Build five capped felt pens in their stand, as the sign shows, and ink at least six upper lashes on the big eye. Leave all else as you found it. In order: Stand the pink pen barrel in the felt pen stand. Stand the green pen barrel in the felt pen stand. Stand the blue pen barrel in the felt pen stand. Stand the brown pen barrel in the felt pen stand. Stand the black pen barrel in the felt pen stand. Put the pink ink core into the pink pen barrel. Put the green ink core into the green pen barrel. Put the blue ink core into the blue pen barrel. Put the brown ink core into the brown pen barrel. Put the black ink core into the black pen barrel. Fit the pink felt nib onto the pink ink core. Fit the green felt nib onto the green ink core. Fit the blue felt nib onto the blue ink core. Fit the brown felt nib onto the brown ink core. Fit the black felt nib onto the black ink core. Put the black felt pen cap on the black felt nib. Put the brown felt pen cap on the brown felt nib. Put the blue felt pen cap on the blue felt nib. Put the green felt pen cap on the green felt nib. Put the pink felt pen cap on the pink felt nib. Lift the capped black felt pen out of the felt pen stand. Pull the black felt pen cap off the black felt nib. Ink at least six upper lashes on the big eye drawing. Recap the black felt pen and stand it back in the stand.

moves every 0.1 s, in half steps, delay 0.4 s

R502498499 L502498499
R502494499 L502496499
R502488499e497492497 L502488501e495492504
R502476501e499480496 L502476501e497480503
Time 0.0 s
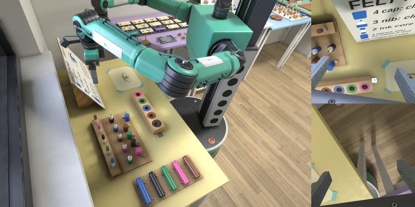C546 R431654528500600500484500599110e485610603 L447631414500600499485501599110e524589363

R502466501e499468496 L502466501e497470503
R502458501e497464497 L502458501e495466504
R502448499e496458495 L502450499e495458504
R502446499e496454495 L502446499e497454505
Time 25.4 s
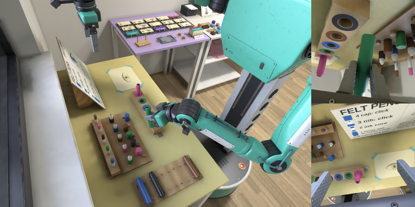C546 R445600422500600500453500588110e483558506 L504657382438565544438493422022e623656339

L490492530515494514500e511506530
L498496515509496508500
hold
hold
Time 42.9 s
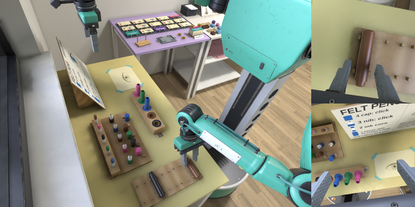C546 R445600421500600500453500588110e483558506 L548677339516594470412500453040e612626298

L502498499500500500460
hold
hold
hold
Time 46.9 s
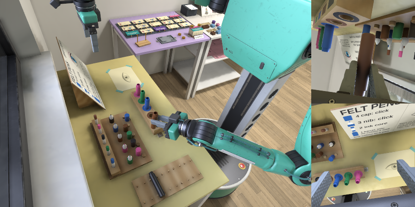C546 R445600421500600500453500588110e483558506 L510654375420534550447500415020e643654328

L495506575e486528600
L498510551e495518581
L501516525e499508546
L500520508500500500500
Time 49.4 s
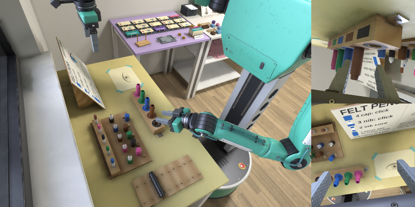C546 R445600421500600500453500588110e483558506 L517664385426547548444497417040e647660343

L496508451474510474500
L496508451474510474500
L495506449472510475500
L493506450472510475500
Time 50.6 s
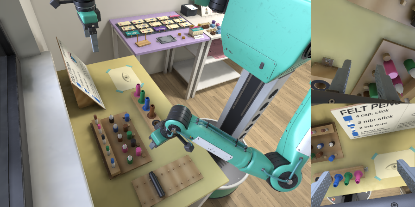C546 R445601421500600500453500588110e483558506 L513669353477596513423490437040e611642318

L495500447472510475500
L493500450472510477500e452460493
L495498456477508480500
L497498463483506484500
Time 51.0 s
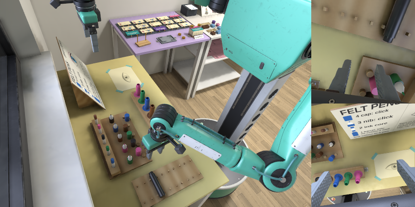C546 R445601422500600500453500588110e483557506 L512670341496600494417493445040e601635315

L500498479489504491500
L502498491
hold
L502498499500500500500
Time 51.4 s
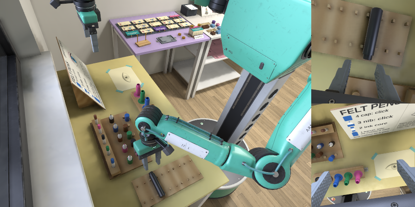C546 R444601422500600500453500588110e483558506 L510670331512596475412499452040e591627314

hold
hold
L512506484
L520514469
L523526464
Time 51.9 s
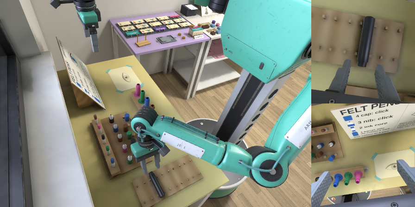C546 R445600422500600500453500588110e483558506 L509670328516594470411500453040e589625314

L521534467
L516534476
L510528485
L506518492
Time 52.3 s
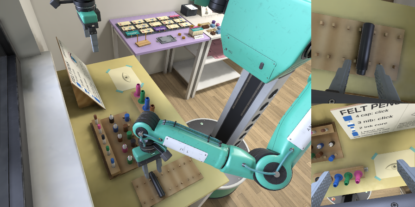C546 R445600422500600500453500588110e483558506 L512672324516594470412500453040e591626312

hold
hold
L502498499500500500460
hold
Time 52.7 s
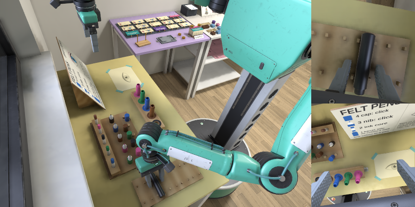C546 R445600422500600500453500588110e483558506 L514679319516594470412500453040e595628311

hold
hold
L502494501
L502472501501498502500
L503450503503498503500e498484486
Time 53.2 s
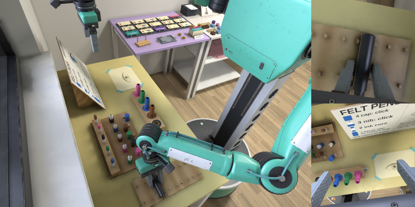C546 R445601422500600500453500588110e483558506 L514680319516594470412500453022e596628311

L503446518512496511500
L503454530523492520500
L505468536526490524500
L503482537526490524500
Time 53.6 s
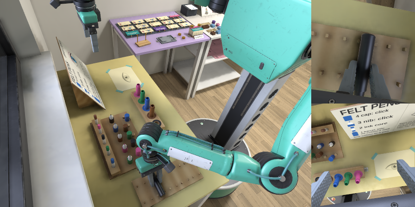C546 R445601422500600500453500588110e483558506 L514678319516594470412500453022e596627310

L503490537526490526500
L503490537528490525500
L503490539528492525500e541526505
L503490539526492526500e543526506
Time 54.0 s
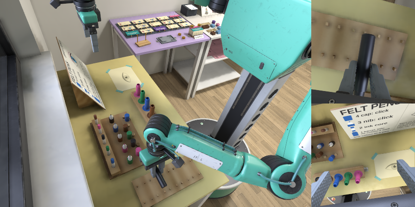C546 R445600422500600500453500588110e483558506 L515668325505599484414496448022e601629308

L503488537526490526500e545528510
L503488537526490526500
L503488537526490526500
L503488537526490526500
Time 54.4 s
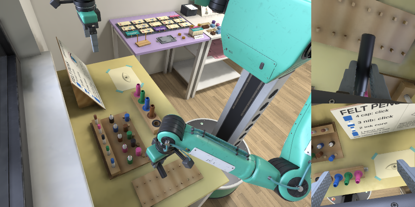C546 R445601422500600500453500588110e483558506 L515666333487599504419492441022e610635309

L502486535526492526500
L502486535526492526500
L502486535528490525500
L505486536528490525500
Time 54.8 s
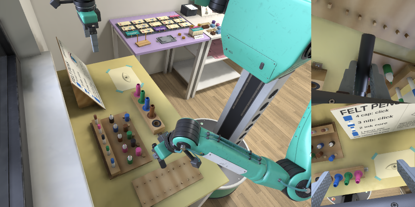C546 R445600422500600500453500588110e483558506 L515664341468592521426489434022e620641312

L504484534526490524500
L502482535526490524500
L502484535526492526500
L504484534526492526500e543520539
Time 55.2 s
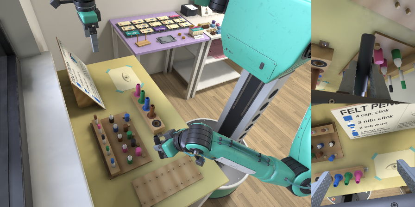C546 R445600421500600500453500588110e483558506 L515661349450578536433490427022e631648318

L505484532526490526500
L505484530526490524500
L504486526520492519500
L503488518515494514500
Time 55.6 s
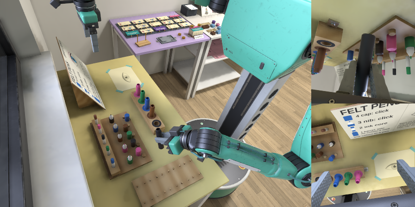C546 R445600422500600500453500588110e483558506 L515658356434560546439494421022e640654327

L502494508507498508500
hold
L502498499
hold
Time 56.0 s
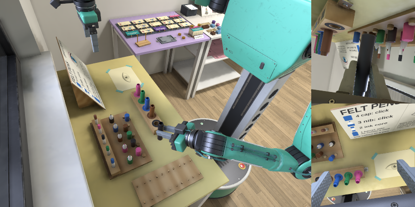C546 R445600422500600500453500588110e483558506 L516655363423539550446499416022e649657336

L503498503
L501500523
L498502549
L493504573
L491506582
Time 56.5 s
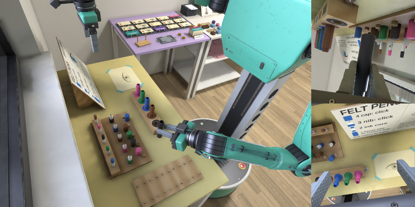C546 R445601421500600500453500588110e483558506 L516654364421535550446500416022e650658338

L494508571
L498512549
L502518527502500499500
L503522510
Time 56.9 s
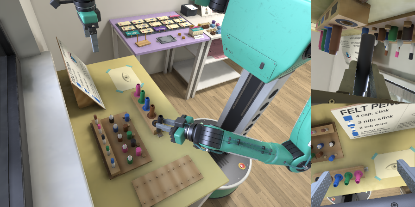C546 R445600421500600500453500588110e483558506 L515655373421535550446500416022e649660344

L502524501
L502530499
L504538501e505498490
L504538501
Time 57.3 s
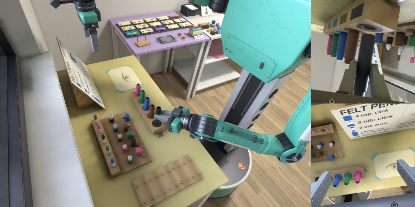C546 R445600422500600500453500588110e483558506 L513658385421535550447500415022e648662353

L504524499
hold
hold
hold
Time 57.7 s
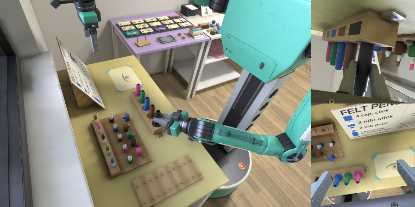C546 R445601421500600500453500588110e483558506 L513665385421534550447500415022e649662352

L502498499500500500500
hold
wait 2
L502498499500500500518
hold
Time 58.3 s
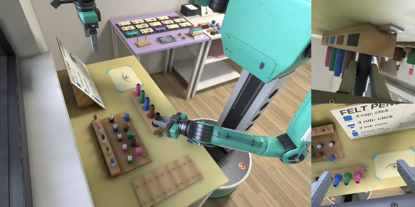C546 R445601422500600500453500588110e483558506 L513668385421534550447500415022e650662352

hold
hold
L504498499
L520492490
L539484478
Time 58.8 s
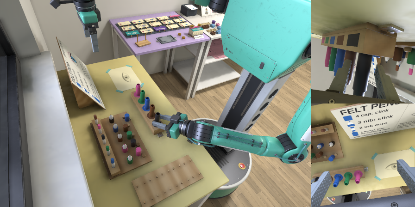C546 R445601422500600500453500588110e483558506 L513668385421534550447500415040e650662352

L556476463495508497500
L563468452489516497500
L552466451482522497500
L537472458478526496500
L527478465477528494500
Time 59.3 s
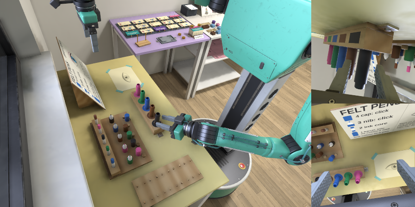C546 R445601422500600500453500588110e483558506 L519666382421535551446500416040e653661350

L522480468477530494500
L520480469478530496500
L520480469478530496500
L520480469479528494500
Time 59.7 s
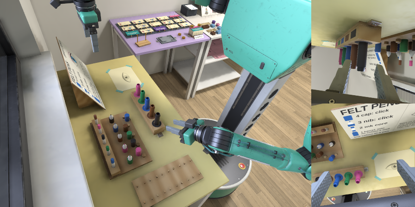C546 R445600421500600500453500588110e483558506 L529659372431545558433491427040e658656333

L519480467479528494500
L519480467477530494500
L521482467478530496500
L521480467478528496500
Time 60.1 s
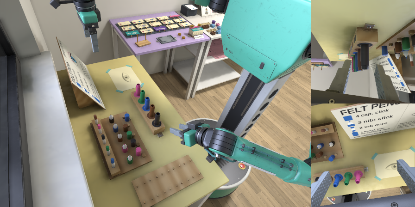C546 R445600421500600500453500588110e483558506 L533655365447557562418483446040e652649318

R504498499500500500460 L521480467477528494500
R506514486500500500460 L519480467477528494500
R509534466500500500460 L519480465477528494500
R513554444500500500460 L521480465477530494500
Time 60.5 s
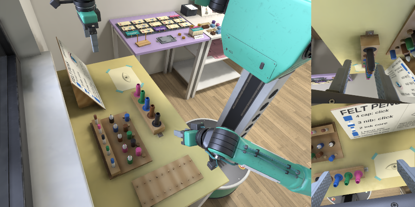C546 R445601421500600500453500588110e483558506 L537652358462569562408479468040e646641307

R518570426500500500464 L520478463477530494500
R518576422 L520480463478528496500
R520576421e488528431 L520480463478528496500
R518576422 L521478465477530494500e471462473
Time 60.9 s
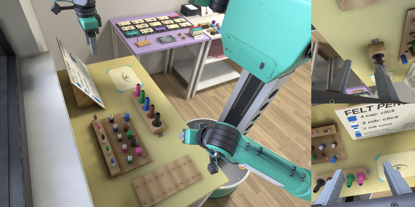C546 R446605417500600500453500588055e482559504 L541648351478581555403479492040e639634299

R518578422 L519478465477530494500
R518576422 L518478463477528494500e477452473
R518578422 L518480463477528494500e480444466
R518576422 L518478463478528496500e483436463
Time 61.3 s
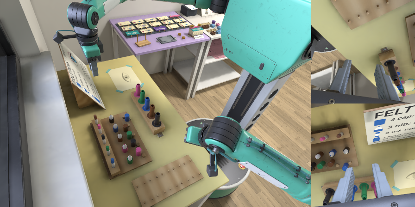C546 R449623399500600500453500588030e479565490 L545644343492590544403483516040e634626292

R517576424 L518478463478528496500e484438467
R515562437 L514480471482522495500e486448475
R512544455 L511486480486516496500e487464485
R507524475 L507490489e493478492
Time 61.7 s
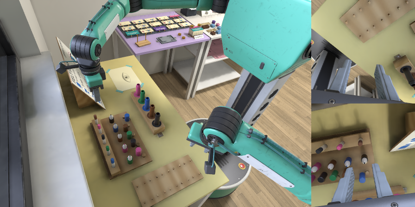C546 R452640382500600500453500588030e478572473 L548639334503596528408492539040e629616286

R504506493 L503496497498504501500
hold
L501498504500500500500
hold
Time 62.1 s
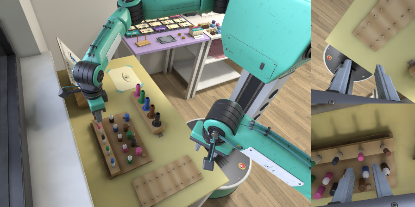C546 R455652369500600501453500588030e481580459 L551636328509598515415500553040e627605280

hold
R501498502
hold
R499498504 L501498504
hold
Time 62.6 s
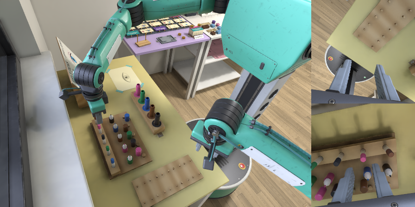C546 R455653369500600500453500588030e481580457 L551636328510598515416500554040e627603280

hold
hold
R500522500
R498544499
R498550499 L501500502
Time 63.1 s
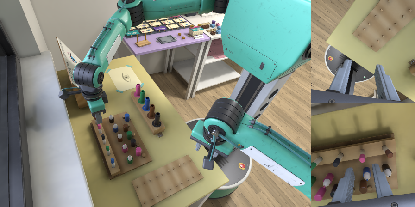C546 R455653369500600500453500588030e481580458 L551636328509598515416500554040e627604280

R499542498
R502526499
hold
R501500504
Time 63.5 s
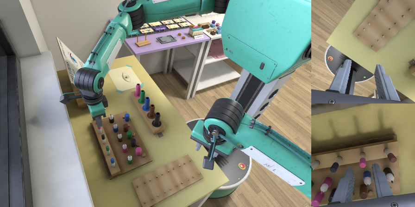C546 R454659369500600500453500588030e482583457 L551636328509598515416500554040e627604280

R501498504500500500479
hold
hold
hold
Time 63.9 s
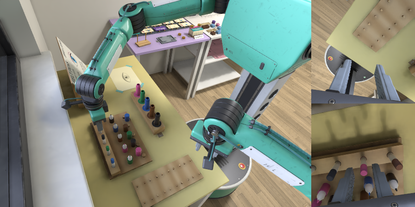C546 R454664368500600500453500588030e483586455 L551636328509598515416500554040e627604280

R501494502
R501472502
R504446505
R515424521e487460533
R526418545
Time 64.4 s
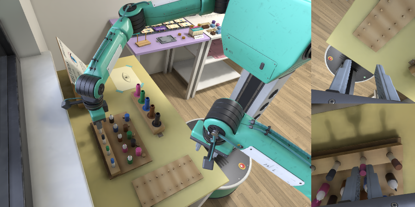C546 R454664369500600500453500588011e483587455 L551636328509598515416500554040e627604280

R539436570
R551460587
R558472596
R558474597e502482599
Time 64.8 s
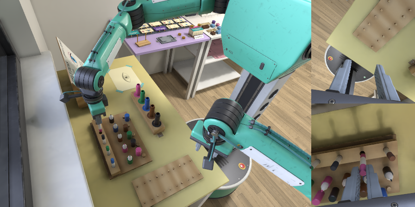C546 R455654370500600500453500588011e481581459 L551636328510598515416500554040e627604280

R558474597e508482596
R558474597e513484598
R558476597e518486595
R558474596
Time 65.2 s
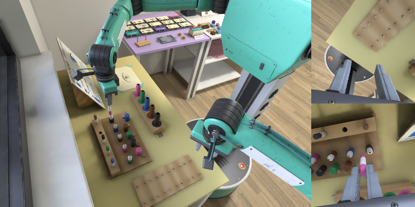C546 R465644387499600500453500588011e479576479 L551636329509598515416500554040e627604280

R557474594
R556476590
R545480574
R533486555
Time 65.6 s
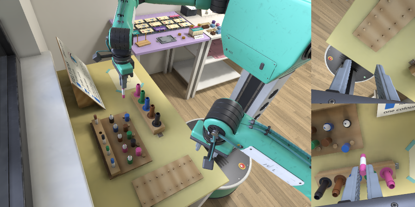C546 R477638408499600500453500588011e482572501 L551636329510598515416500554040e627604280

R519492530
hold
hold
hold
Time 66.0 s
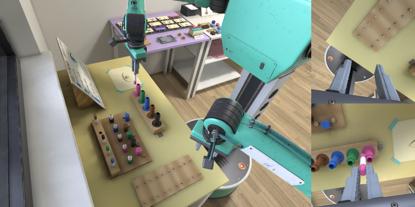C546 R488633426499600500453500588011e488570519 L551636329509598515416500554040e627604280

hold
hold
R504498501
hold
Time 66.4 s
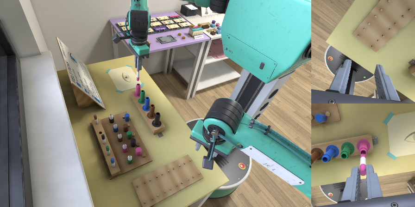C546 R490633429500600500453500588011e490570522 L551636329510598515416500554040e627604280

hold
hold
R502514501
R504528501
R502532501
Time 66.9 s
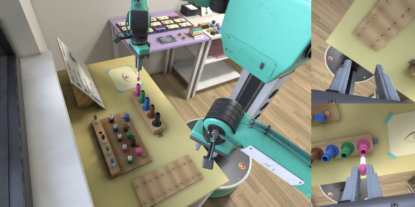C546 R490633429500600500453500588011e490570522 L551636329510598515416500554040e627604280

R502530501e498508494
R502534501e498506499
R502538499498500501500
R502548499
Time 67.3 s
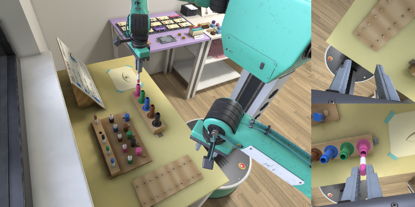C546 R490637429500600500453500588011e490571522 L551636329510598515416500554040e627604280

R502558499
R502556501
R502544501
R502524501
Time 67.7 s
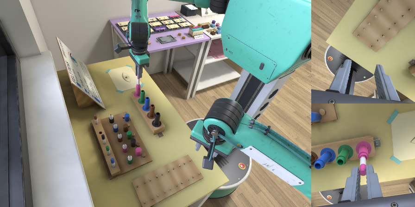C546 R490645429500600500453500588011e490573522 L551636329509598515416500554040e627604280

hold
hold
hold
hold
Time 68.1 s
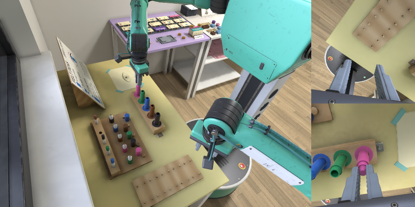C546 R490656430500600500453500588011e490578520 L551636329510598515416500554040e627604280

hold
R499498498
hold
R502498499
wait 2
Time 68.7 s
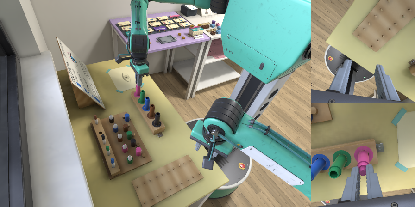C546 R490657430500600500453500588011e490578520 L551636329510598515416500554040e627604280

hold
R502498499500500500519
hold
hold
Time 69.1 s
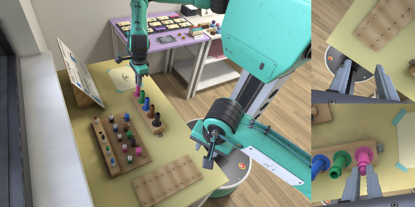C546 R490657429500600500453500588011e490578520 L551636329510598515416500554040e627604280

hold
R502484499
R502460499
R495454476e487482479
R486470438
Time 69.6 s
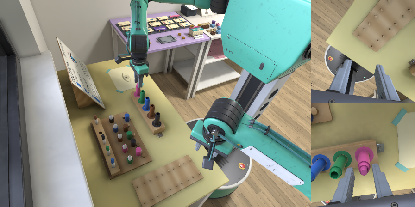C546 R490657429500600500453500588030e490578520 L551636329510598515416500554040e627604280

R478490406
R476504397
R475508395
R476510397e478512392
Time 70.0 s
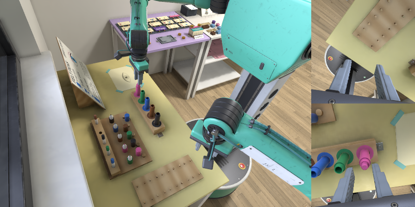C546 R490650427500600499453500588030e489576519 L551636329510598515416500554040e627604280

R476512397
R475512395
R475510395
R474510397
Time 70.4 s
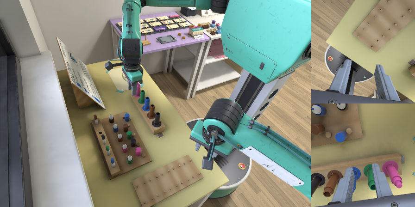C546 R484650406500600500453500588030e482579498 L551636328510598515416500554040e627604280

R473510395e511512388
R474512397e517508389
R474510397
R474510399
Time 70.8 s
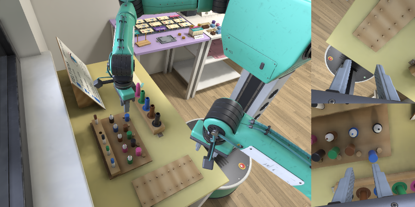C546 R478653383500600500453500588030e480581475 L551636329510598515416500554040e627604280

R478510411
R482508432
R488504460
R495500485
